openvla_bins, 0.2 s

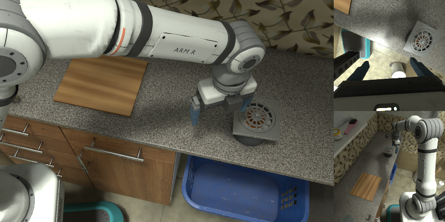R 120 4 743, -2 51 86, 95 -26 17, 110. Camera 861, 2 -50 -87

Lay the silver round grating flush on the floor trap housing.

done
